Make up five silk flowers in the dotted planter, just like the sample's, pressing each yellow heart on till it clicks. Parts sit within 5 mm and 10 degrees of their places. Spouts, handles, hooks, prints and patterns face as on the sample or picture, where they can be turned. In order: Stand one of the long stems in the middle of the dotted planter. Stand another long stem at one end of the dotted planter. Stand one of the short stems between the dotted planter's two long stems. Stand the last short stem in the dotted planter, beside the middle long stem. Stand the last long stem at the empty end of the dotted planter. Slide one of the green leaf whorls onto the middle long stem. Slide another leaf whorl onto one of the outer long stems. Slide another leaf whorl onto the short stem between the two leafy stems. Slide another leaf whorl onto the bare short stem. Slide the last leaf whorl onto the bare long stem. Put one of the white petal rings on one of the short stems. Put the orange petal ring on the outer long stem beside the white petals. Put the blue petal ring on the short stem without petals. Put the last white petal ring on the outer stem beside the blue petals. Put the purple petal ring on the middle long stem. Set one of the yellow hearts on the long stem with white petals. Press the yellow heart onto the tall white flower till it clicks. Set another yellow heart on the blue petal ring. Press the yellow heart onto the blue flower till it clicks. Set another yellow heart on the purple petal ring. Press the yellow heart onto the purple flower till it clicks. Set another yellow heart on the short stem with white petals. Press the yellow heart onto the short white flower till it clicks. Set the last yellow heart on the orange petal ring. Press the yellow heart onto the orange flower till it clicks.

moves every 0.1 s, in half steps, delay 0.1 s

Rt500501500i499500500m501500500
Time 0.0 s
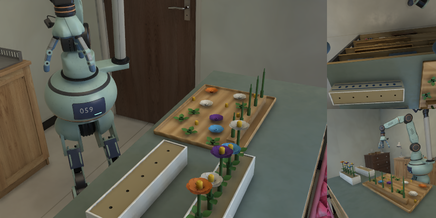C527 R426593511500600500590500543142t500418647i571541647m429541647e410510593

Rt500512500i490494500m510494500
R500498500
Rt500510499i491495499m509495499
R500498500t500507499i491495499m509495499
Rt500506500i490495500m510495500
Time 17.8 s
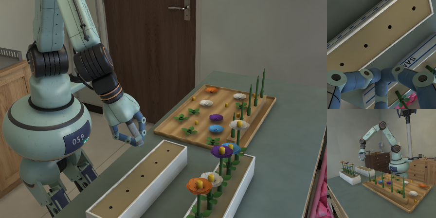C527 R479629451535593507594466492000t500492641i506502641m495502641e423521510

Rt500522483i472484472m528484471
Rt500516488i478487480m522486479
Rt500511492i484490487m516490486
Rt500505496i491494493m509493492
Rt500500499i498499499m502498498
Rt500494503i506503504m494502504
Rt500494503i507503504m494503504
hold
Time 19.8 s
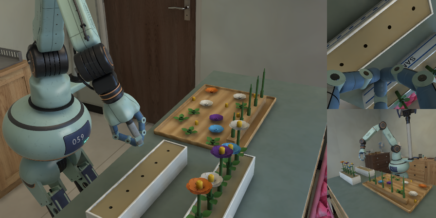C527 R480628451535593507594466492000t500490642i507502641m494502642e424521510

R559490567500500498500t500488504i514509505m485509505
R569490577t500493502i510506503m490507503
R571494583500500496500t500498501i504502501m496503501
R571494583t500501500i500500501m500501500
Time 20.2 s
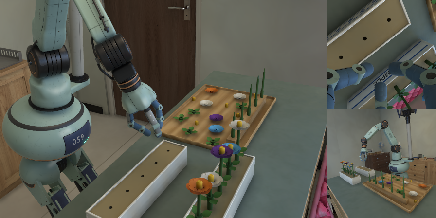C527 R492627465535593507593465492028t500478646i520510646m481510646e425518517

R571494583502500496500t500502500i498499500m502499500
R573494583502498494500t500502500
R571494581502498494500t500502501i498499500m502499500
R571494581502500496500i498500500m502499500
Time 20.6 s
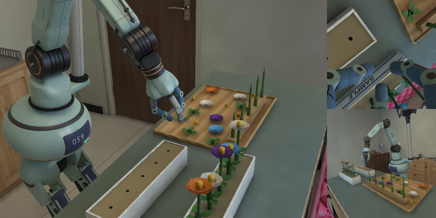C527 R508625484538592507592462492026t500480646i519510647m481511647e428517523

R571496583502500496500i498500500
R571496583502500496500t500501500
R571496583502500494500
R573496583m501500500
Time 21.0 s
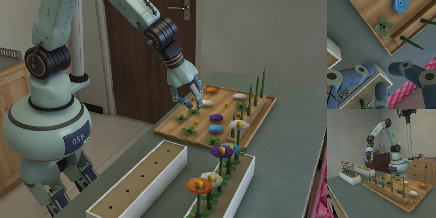C527 R523624502540591507591460491023t500481647i517510647m483510647e433518528

R573496583502498496500t500501500i499499500
R571498581502498496500
R569498581502500494500
R569498583i499500500
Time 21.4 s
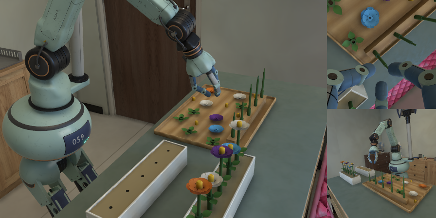C527 R539624520543590508590458492021t500482647i516509647m484510647e440521532

R571498583500500496500
R573498583500500494500
R571498581502500494500
R571498581502498496500
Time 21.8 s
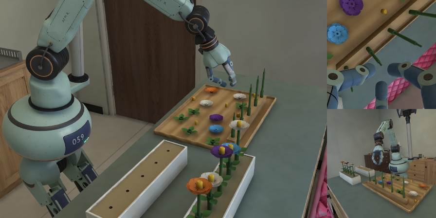C527 R555623538546589508589455491021t500482647i516509647m484510647e450527538

R571498583502498496500
R571500583502500494500
R571500583
R571500583502500494500
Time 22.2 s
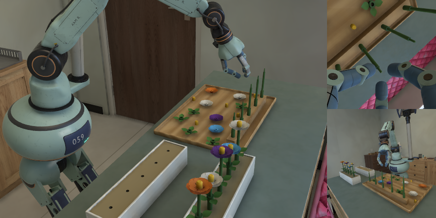C527 R570623556548587509588453491021t500482647i516509647m484510647e460535545

R571502583
R571504581500500496500
R569506579500500496500
R563506573502498494500
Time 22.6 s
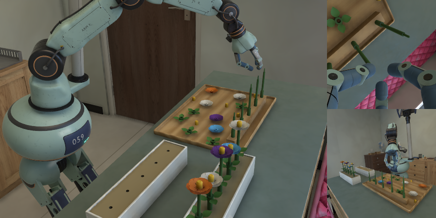C527 R586623575550586509587451491021t500482647i516509647m484510647e471549555

R551510557
R532510536
R514504516500500498500
R504498502
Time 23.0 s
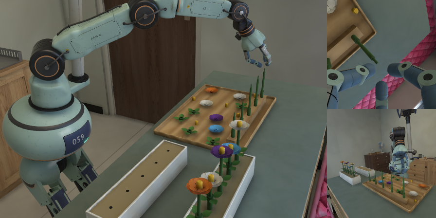C527 R597626588551585510586449491021t500482647i516509647m484510647e480567563

hold
hold
R500512500
R500526500
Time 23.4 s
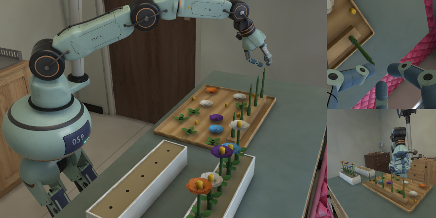C527 R597625588552585510585449491021t500482647i516509647m484510647e480568563

R500546500
R500562500
R500564500
R500556500
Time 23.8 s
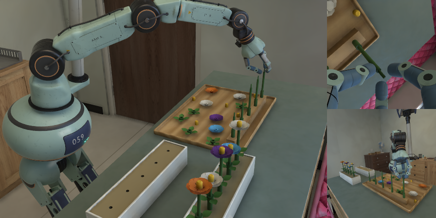C527 R597635588552585510586449491021t500482647i516509647m484510647e481569563

R500554500
R500550500
R500530500
R500512500
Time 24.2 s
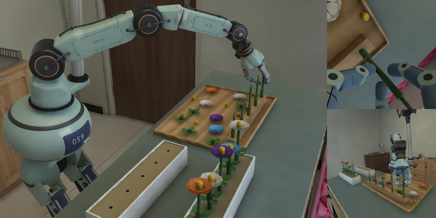C527 R597647588552585510585449491021t500482647i516509647m484510647e482574563

hold
Rt500505500i496497500m504497500
R500498500
Rt500505500i495497500m504497500
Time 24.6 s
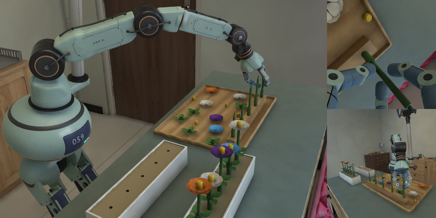C527 R597648588552585510585449491019t500483647i515509647m484509647e482574563

Rt500504500i495498500m505497500
Rt500508496i490494494m510494494
Rt500524485i471483477m529484477
Rt500533474i462478459m539478459
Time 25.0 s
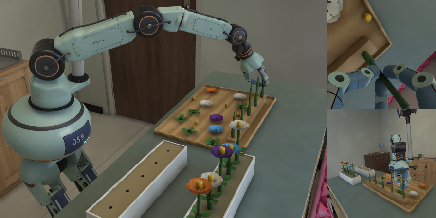C527 R597648588552585510585449491006t500489646i510505647m490506646e482574563

Rt500528479i465481465m535481466
Rt500521484i467485469m532483470
Rt500518486i468486471m530484472
Rt500518487i468486472m530484473
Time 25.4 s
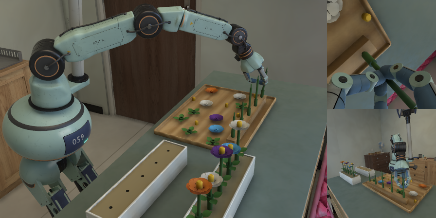C527 R597648588552585510585449491000t500498641i508501644m493503644e482574563

Rt500492504i499503500m500501501
Ri501504501m498502501
Rt500489504i506506502m494504502
Rt500490503i504506501m495504501
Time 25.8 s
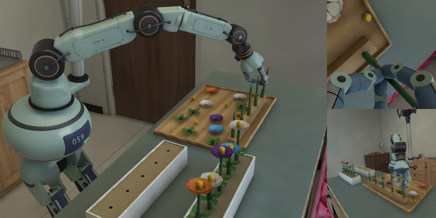C527 R597648588552585510585449491002t500494643i510502645m491504645e482574563

hold
hold
Ri501501500m499501500
Rt500499500m499501500
